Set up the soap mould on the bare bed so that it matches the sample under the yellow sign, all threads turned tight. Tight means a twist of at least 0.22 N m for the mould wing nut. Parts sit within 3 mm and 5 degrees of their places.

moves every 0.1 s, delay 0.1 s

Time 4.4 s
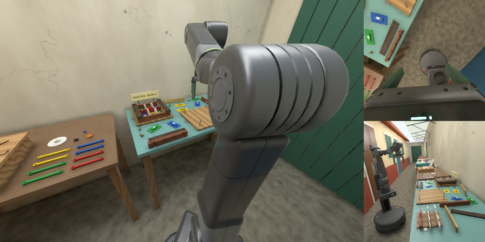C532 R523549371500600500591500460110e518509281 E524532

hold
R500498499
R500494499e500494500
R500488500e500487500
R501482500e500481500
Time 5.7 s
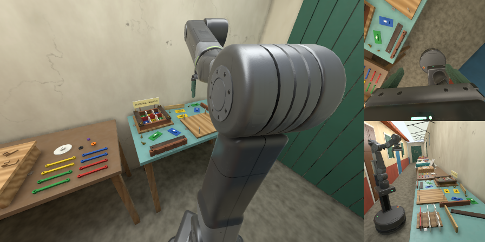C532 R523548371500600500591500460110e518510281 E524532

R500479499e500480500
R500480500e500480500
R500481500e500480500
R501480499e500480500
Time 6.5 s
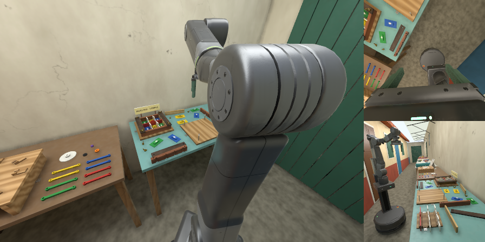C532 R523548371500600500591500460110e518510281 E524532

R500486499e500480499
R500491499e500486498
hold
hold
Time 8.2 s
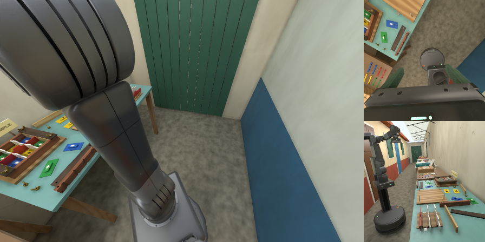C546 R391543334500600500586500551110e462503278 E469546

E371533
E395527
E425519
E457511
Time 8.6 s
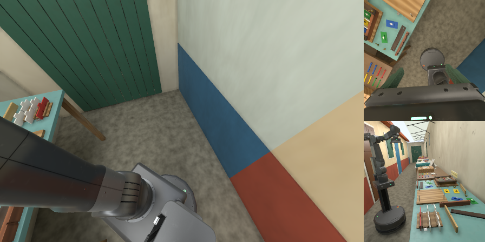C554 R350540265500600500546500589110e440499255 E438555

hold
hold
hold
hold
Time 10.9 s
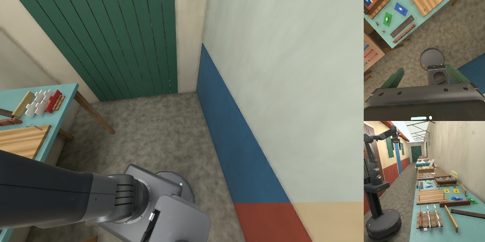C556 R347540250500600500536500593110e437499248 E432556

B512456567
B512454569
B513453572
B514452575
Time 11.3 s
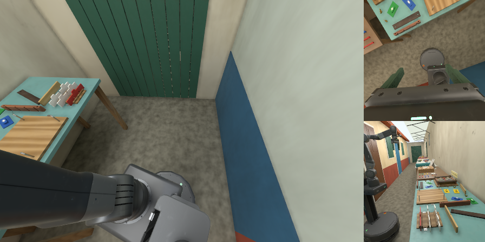C556 R347540250500600500536500593110e437499248 E432556

B514450577
B515449578
B515448580
B515447582
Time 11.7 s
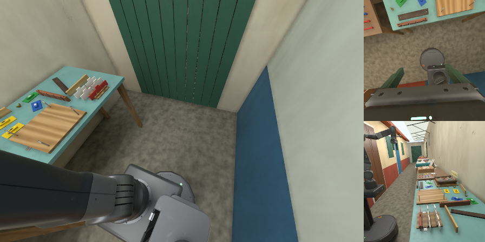C556 R347540250500600500536500593110e437499248 E432556

B515446583
B516445584
B516445585
B516444585
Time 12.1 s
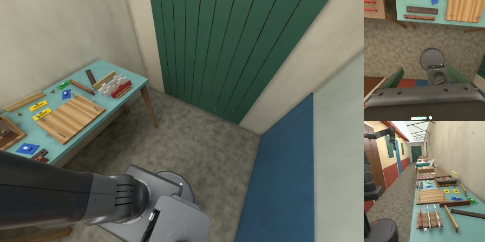C556 R347540250500600500536500593110e437499248 E432556

B516444585
B516444585
B516445585
B516445585
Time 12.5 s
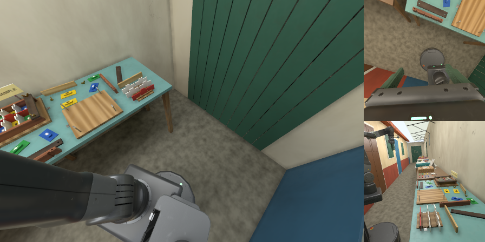C556 R347540250500600500536500593110e437499247 E432556

B516445584
B516446583
B516447582
B515448581
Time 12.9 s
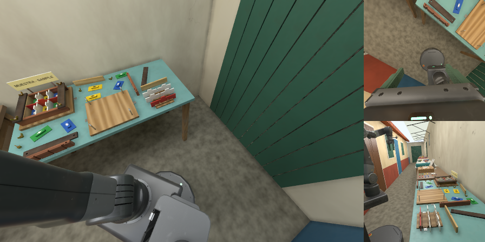C556 R347540250500600500536500593110e437499248 E432556

B514449579
B514450576
B514451574
B513453572
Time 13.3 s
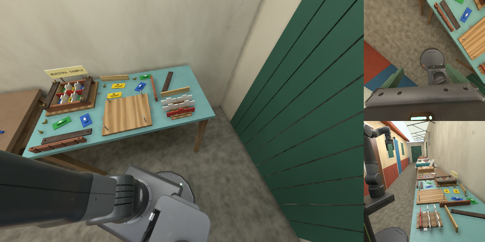C556 R347540250500600500536500593110e437499248 E432556

B512455570
B512456567
B512458564
B511460561
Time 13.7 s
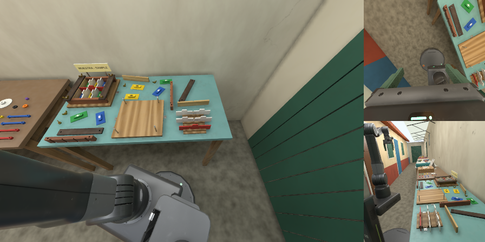C556 R347540250500600500536500593110e437499248 E432556

B510463557
B509465553
B508467550
B507469547
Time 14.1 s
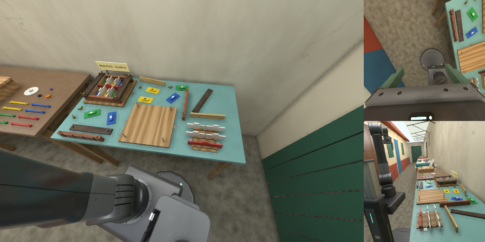C556 R347540250500600500536500593110e437499248 E432556

B507472542
B507475538
B506478534
B504481530
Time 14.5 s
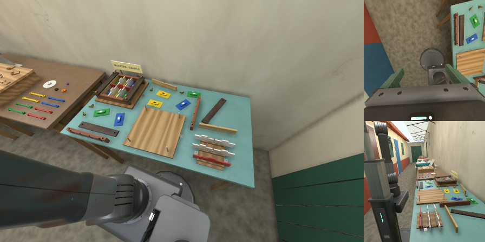C556 R347540250500600500536500593110e437499249 E432556

B503483526
B503486521
B503489516
B502492512
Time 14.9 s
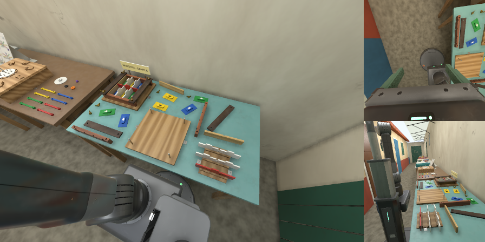C556 R347540250500600500536500593110e437499249 E432556

B501495507
hold
hold
hold
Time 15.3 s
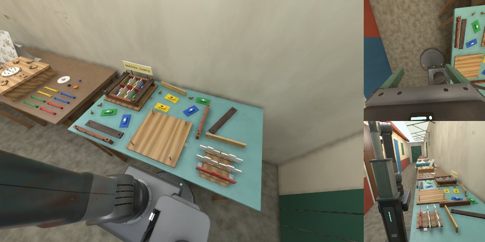C556 R347540250500600500536500593110e437499250 E432556

R501502507500500500460
R502507515500500500460
R503519523500500500460
R504532529500500500460
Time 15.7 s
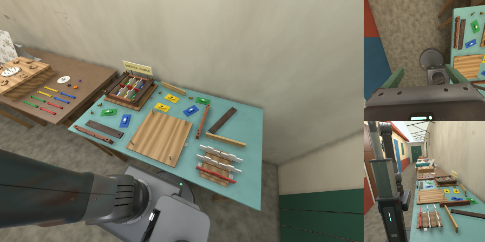C556 R347542255500600500536500593098e438499250 E432556

R505542534500500500460
R505547537500500500463
R504549537
R504549537
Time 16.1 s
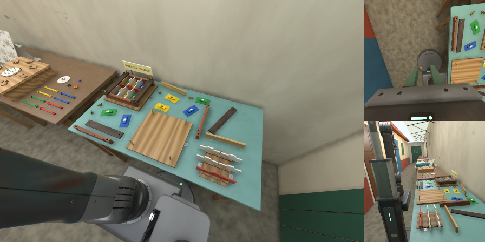C556 R349561270501600499536501593032e439499251 E432556

R504549537
R504549537
R504550537
R505550538
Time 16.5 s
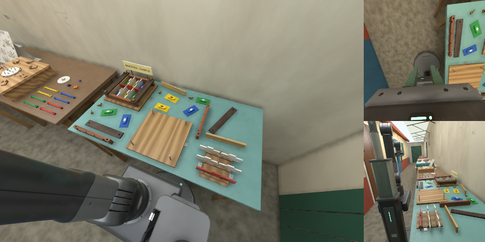C556 R351584286501600499536501593032e434499252 E432556

R505549538
R504549537
R504550537
R504550537
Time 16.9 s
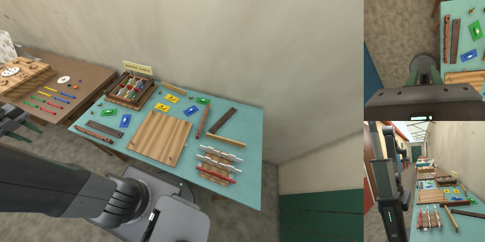C556 R352606303501600499536501593032e422501258 E432556

R504549537
R504549537
R504550537
R504550536
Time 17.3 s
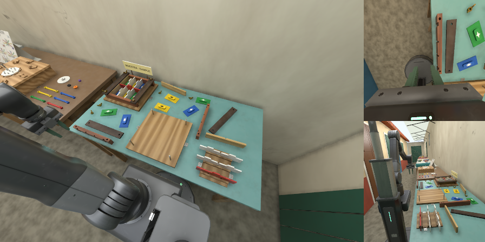C556 R354628319501600499536501593032e407507270 E432556

R503547533
R503543529
R503537523
R502531516
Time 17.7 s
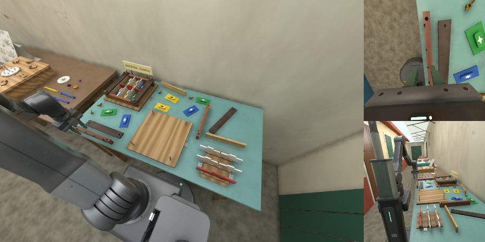C556 R356648333501600499536501593032e393517285 E432556

R501522508
R500513503
R500506500
R501503499
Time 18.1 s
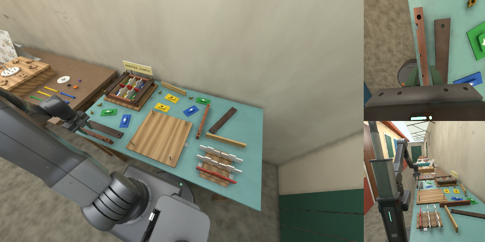C556 R356657336500600499536500593032e388523292 E432556

R501501499
R500500499500499500500
hold
hold
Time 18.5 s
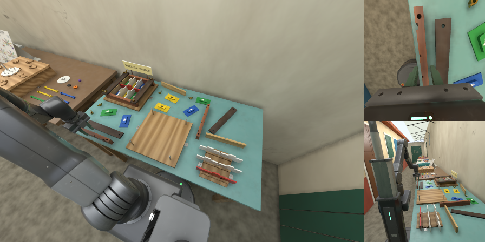C556 R356658336501600500535500594032e387524292 E432556

hold
hold
R501499499
R501498498
hold
R501499499
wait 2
R501505499
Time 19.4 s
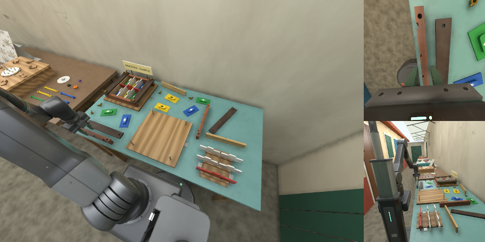C556 R356658336501600500535500594032e387524292 E432556

R501512499
R500517500
R500519500
R501514499
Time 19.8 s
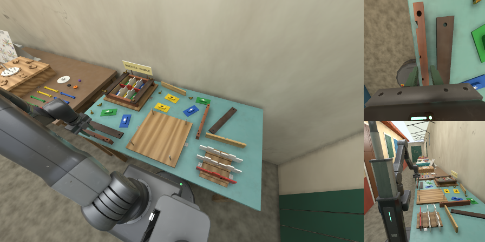C556 R356662336501600499535500594032e385527294 E432556

R501507499500501501468
hold
R501500499501500500500
hold
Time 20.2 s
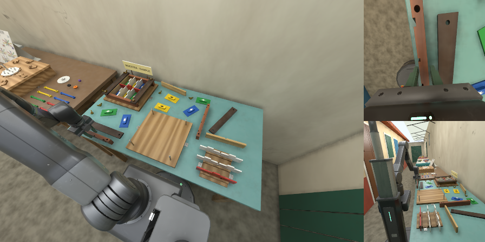C556 R356667336500600499536501593020e383529296 E432556

R501498499
R503492500
R507484501
R521480504
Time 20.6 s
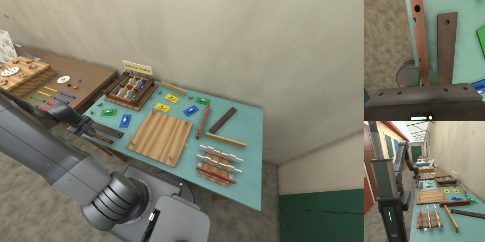C556 R357666336500600500536500593019e384528295 E432556

R537481508
R549482512
R556484514
R558486514
